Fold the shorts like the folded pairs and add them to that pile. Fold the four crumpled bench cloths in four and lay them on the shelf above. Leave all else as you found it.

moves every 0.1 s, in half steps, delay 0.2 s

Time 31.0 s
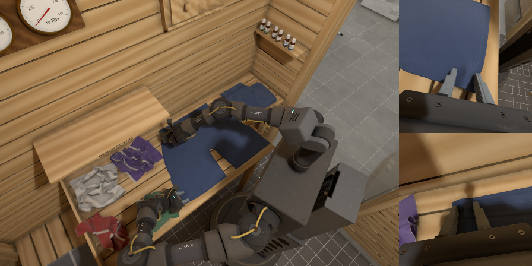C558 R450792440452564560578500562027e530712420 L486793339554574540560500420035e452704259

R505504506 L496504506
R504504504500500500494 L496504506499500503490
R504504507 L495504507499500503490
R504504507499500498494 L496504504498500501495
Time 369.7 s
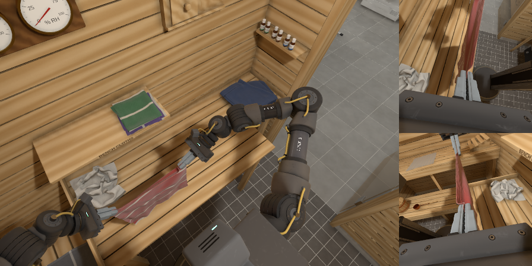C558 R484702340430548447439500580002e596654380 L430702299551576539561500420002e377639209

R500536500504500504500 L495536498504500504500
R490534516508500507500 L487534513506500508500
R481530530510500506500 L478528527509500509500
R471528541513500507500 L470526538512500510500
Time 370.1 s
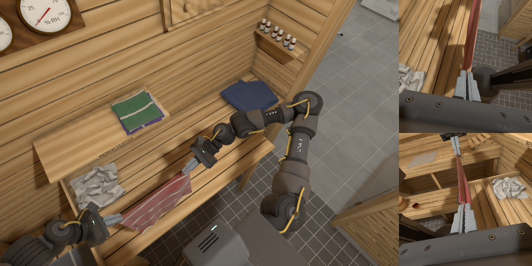C558 R487709338429547447439498579002e598658380 L432709295551576540560502420002e376643208

R465528547513500509500 L462528544512500510500
R463528550513500509500 L458528546513500512500
R461524551513500509500e467504510 L457526548513498512500e499508525
R463524552513500509500e467502510 L460524549513498512500e499510525
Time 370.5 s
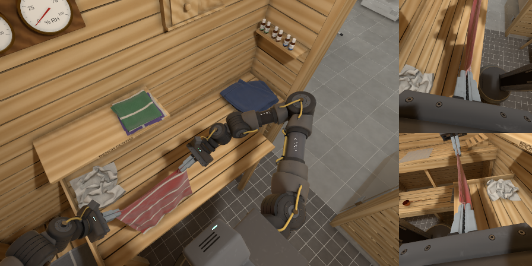C558 R482715344427546450439489579002e594661382 L427714302547576546560511421002e375646212

R465526551513500509500e467506510 L460524549513500512500e499512525
R463526552513502509500e469512509 L459524547513500512500
R461524551513502509500e469512509 L459526547512500510500
R461524551514502511500e466514508 L459526547512498510500
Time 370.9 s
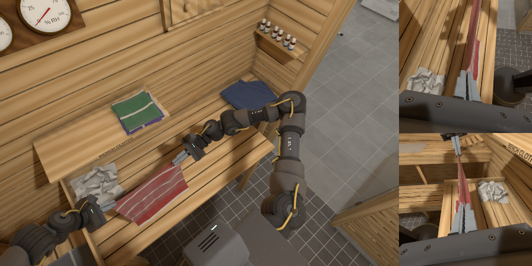C558 R475720354424546454440479577002e587662384 L420719312541575552559522422002e375649217

R463528550514500511500e466514508 L459530547513498512500
R466534548514500511500 L462534544514500511500
R471542544514500511500 L464540540514500511500
R471550539513502509500 L467550537513498512500
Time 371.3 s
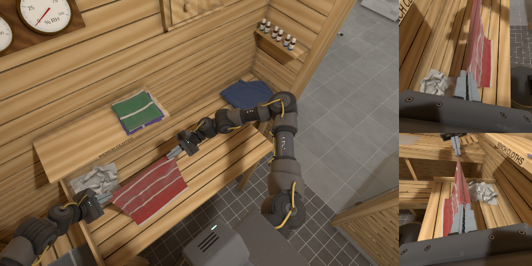C558 R467725363421544458442468575002e580665385 L412725321537573558557532424002e374653222

R473554536513502509500 L471554532513498512500
R476558532511502508500 L474558529512498510500
R481560530511502508500 L477562525512500510500
R483562524511500508500 L479564521511500508500
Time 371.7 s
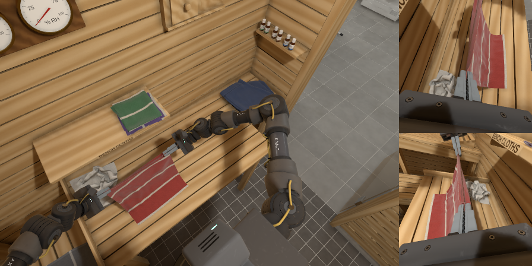C558 R462734371418543462445458572002e574672387 L407734329532570564555542428002e374660227

R486564521511500508500 L482566518511500508500
R488566517511500508500 L484566513509498509500
R493564513510502506500 L488564508508498507500
R496544506 L493542504505498506500
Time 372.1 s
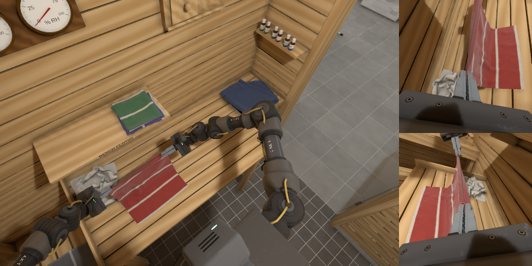C558 R458746376416540464447450569002e568681387 L403746333529566569552550431002e374671230

L496520502
L497502499501500502500
hold
hold
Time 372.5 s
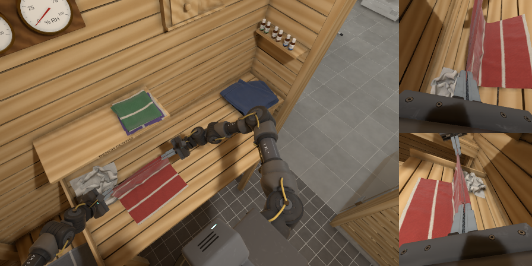C558 R457755377414539466449446567002e566687386 L402755335526564572551554433002e374677231

L496500500
hold
hold
hold
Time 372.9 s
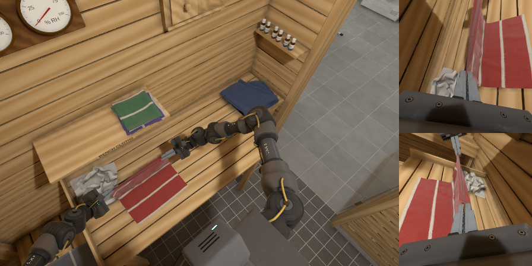C558 R457755377414539466449446567002e566687386 L402755335526564572551554433002e374678231

R513516496503500501500 L512516492501498502500
R524532490504500500500e506508499 L525534483
R532544484 L533546477501498502500
R531542482504500498500 L532544475501498502500
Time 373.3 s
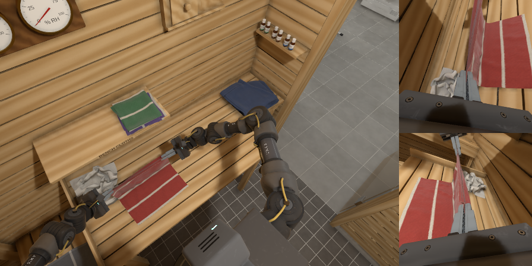C558 R457756376414539466449446567002e566688386 L402756334526564572551555433002e374678231

R534544478504502498500 L533542472501496502500e502526495
R534542478504502496500 L533542472
R533540477 L531540473
R531540478502500495500 L530540471498498501500
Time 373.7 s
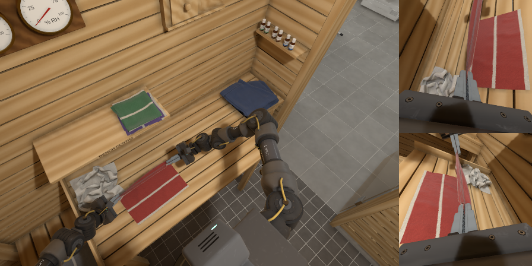C558 R464764373415541467449445565002e568691385 L409764330525564573551555434002e375684230

R530538476 L528538470496496502500
R530538476500500496500 L529538468
R531536473500502496500 L530538467496498500500
R531536473 L530538467496498500500
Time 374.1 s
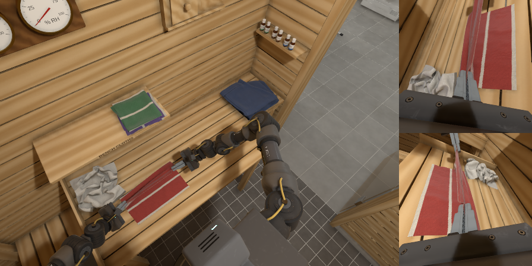C558 R470772368416543468447445565002e571694384 L416772324523565573552555435002e375690229

R531536473500502496500 L529538470496496500500
R530536476502500495500 L528536470496496500500
R527532478501502493500 L525532474496498500500
R524528481499502494500e519516493 L521528476496498500500
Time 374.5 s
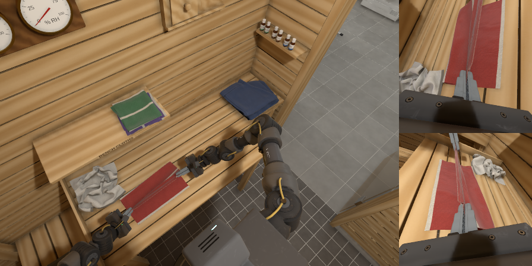C558 R475779362416545469447447566002e574698383 L422779318522566571553553434002e376695227

R522526482498502492500e519516493 L520528477493498499500
R523526484498502492500e517512494 L521526479493496499500
R522524482498502492500e507508496 L521526479493498499500
R522524482498502492500e505506497 L519526479493498499500
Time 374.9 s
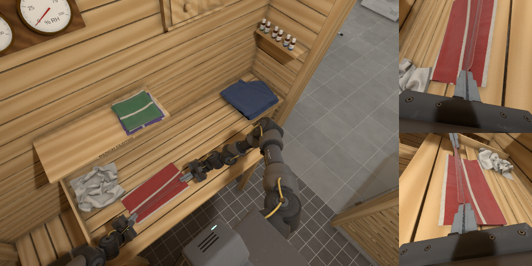C558 R480785358418548469445450567002e576701382 L427785314522569569555550433002e377700227

R516516487e504504498 L511516486
R507508496e502500499
L498502496
hold
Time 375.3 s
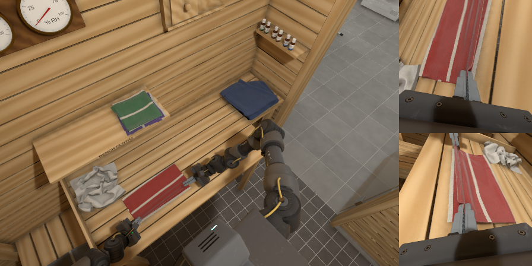C558 R484790354420552469443453568002e578703381 L430789310522571567556547432002e378702227

hold
R500498504502502499510 L496500500498498501510
R498498505502502499515 L496500500498498501515
R498496505 L495498503
R496496504500500500516 L495498503500500500516
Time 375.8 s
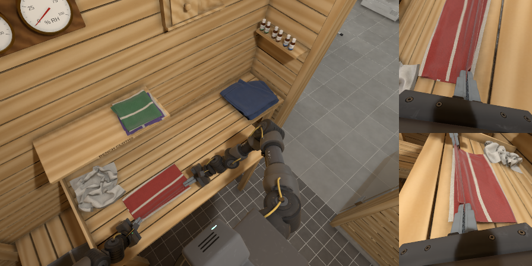C558 R484790354420552469444453568002e578703381 L431790310522571567556547432002e378702227

R496496504 L496498504
R496498504 L497498504
hold
R500498500 L500498500
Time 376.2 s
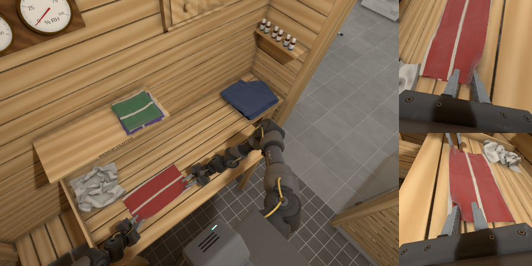C558 R484789355420552470444453568026e578702381 L430789310521572567556547432026e378702227

R508496494 L504494489
R516492487 L506490481
R521490483 L511486477
R521486483 L512484476e495490489
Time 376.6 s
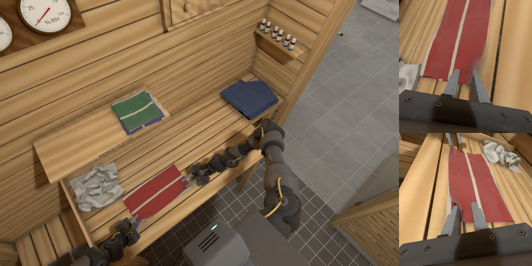C558 R484789355420552470444453568026e578702381 L430789310521572567556547432026e378701227

R520484486 L512484479
R517482489500500500503 L512482483500498500503
R511480495497508495500 L510482488499492498500
R503478501493518490504 L505480497499484494506
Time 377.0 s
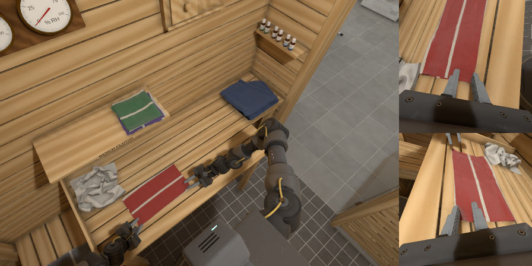C558 R488786352420552470444453568026e582700381 L432786306521571567556547432026e377700224

R496474511490528485500 L507478505498476492500
R491474518488532481503 L511478513497472490503
R486472521487534479500 L514478520497470490500
R483472524486534480503 L518480522499470489503
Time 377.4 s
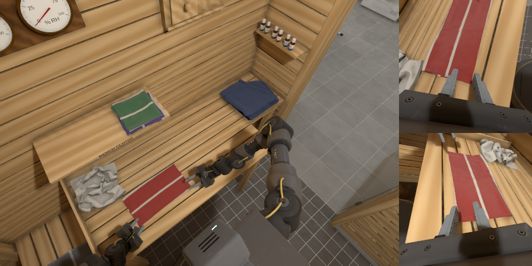C558 R489782352420556476449459576032e586697381 L433782305517571568564544438032e377699223

R484476526487534482500 L518482522499470489500
R484480526488534481503 L521486519498470487503
R483488524488534481500 L519490520497468490500
R483496524487534479500 L521496519497468490500e519506555
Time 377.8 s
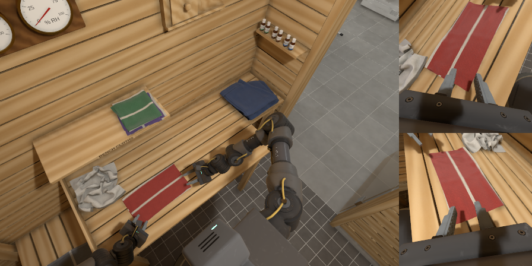C558 R486777357424564489464473589038e585693382 L437778309508571569579538452038e378701229

R479502524487534479500 L521498521497470490500
R474502524487534479505 L521500521496470488505
R469502522488534481500 L523502520496470488500
R466502522488536481500 L525504519497468490500
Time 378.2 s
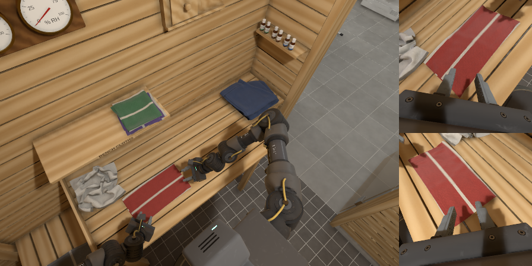C558 R482776362432574500483485597041e578689385 L441777312498572569590531469041e382702239

R462502522487536479500 L525504519497468490500
R462504517487534479504 L523504520497468490504
R459502516487534479500 L521504519496468488500
R459502512487534479503 L521504519496468488500
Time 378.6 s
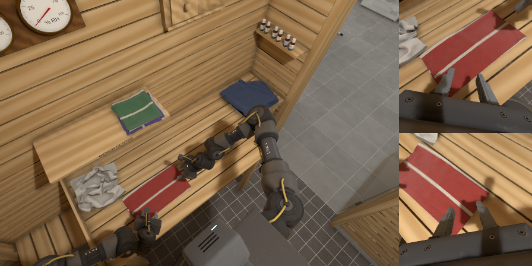C558 R476776366443582508505494600046e564685386 L445777316490574566596524488046e389704252

R460500509487536479500e406476487 L520504517497468490500e570524572
R464502505487536479500e411480482 L521506514497468490505e572500580
R467502501488536481500e416486480 L519506515497468490500e570468586
R467504496488534481504 L519506515497468490500e567446589
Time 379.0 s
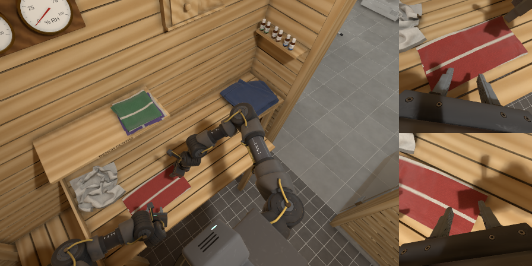C558 R468777369458590511528501596053e545681385 L450778320482576562598516508050e401710264

R458506492487534479500 L516506519497468490500e566442579
R448510486487534479500 L518510522497468490504e563460563
R439514477488534481500 L518514527496468488500e556472546
R441522471488532481503 L516518528496470488500e549478536
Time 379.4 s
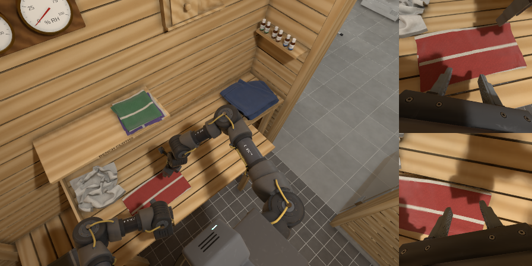C558 R461778369473595512550504587057e529680380 L454779323475578557595510528055e414702280

R442526469489530483500 L510518529497472490500e541480529
R445530467489530483500 L507520528497474490503e534484523
R446530464490528485500 L502520526498476492500e528494515
R452528462491526487500 L500518522498478492500
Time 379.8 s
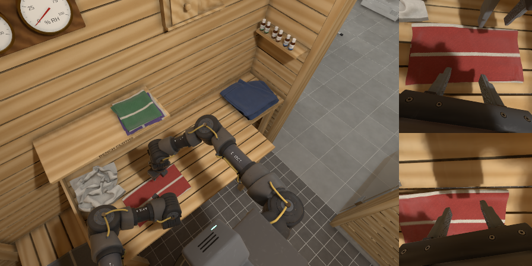C558 R449782364487599508568503573060e510683370 L457782329470582549588504548059e424697288

R469518473496516491500 L498512514499486494500
R487508488498506496503
hold
hold
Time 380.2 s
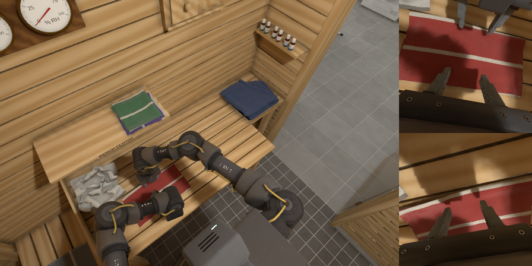C558 R440787357498600503580500561060e496689356 L457785333467584544580500560062e428697290

hold
hold
L499500498
hold
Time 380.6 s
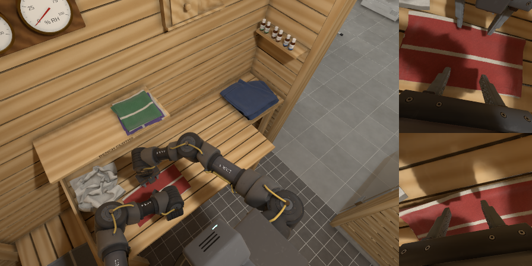C558 R440787357498600503580500560063e495689356 L457786334467584544580500560062e428697290

hold
hold
hold
hold
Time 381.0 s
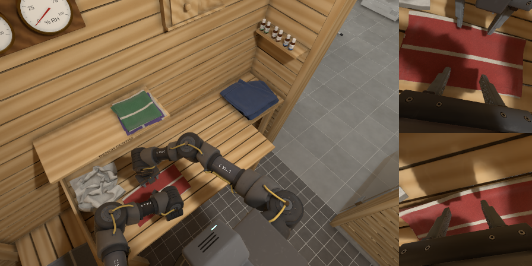C558 R440787357498600503580500560063e495689356 L457786333468584544580500560062e428697290

R496498497 L497500499
R496498497
L497500499
L499500498
hold
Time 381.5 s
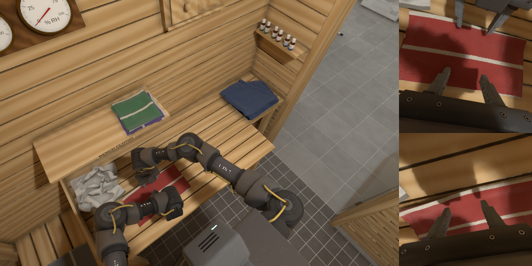C558 R439787357498600503580500560063e495689355 L457786333468584544580500560062e428697290

hold
R499508498 L502508499500498500500
R497516499 L502516499
R497522499500498500500 L501520497
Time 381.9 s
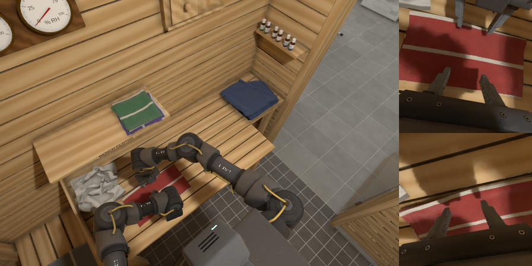C558 R439787357498600503580500560063e495689355 L457786333468584544580500560062e427697289

R498520501 L501520497500498500500
R500520500 L501520497
R498518501500498500500 L504520498
R498520501 L504520498
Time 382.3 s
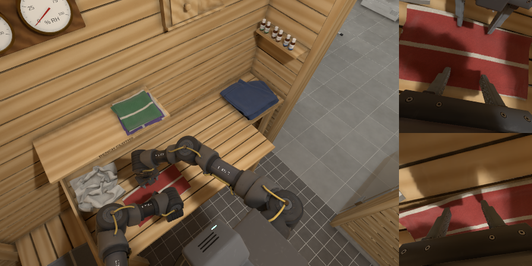C558 R439791357498600503579500561063e494692353 L457790333467584543579500561062e428700289

R497518499 L501518497500498500500
R500512500 L499512498
R500504500500500500497
R500506500500500500496
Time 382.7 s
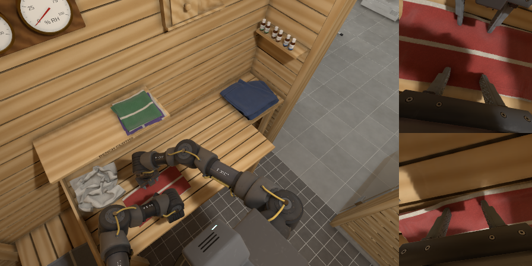C558 R438794357498600503579500562063e493695351 L457793333466584543578500562062e429703289

R500504500500500500509
R500504500500500500495 L502508499499500498490
L500508500499500498490
hold
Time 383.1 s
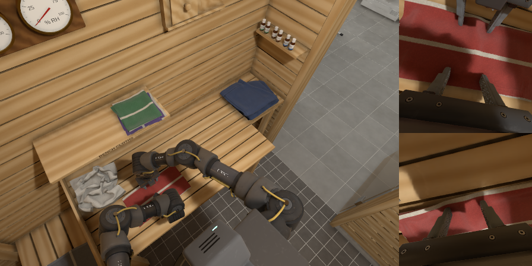C558 R438794357498600503579500562062e493695351 L457793333466584543578500562062e430703289

hold
R499506503500500500492 L500508500497500499495
hold
hold
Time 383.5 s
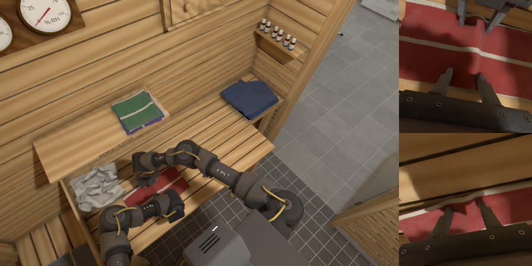C558 R438794356497600503579500562048e493695351 L457793332466584543578500562048e430703289

hold
R499504503500500500493 L500506500500500500492
hold
hold
hold
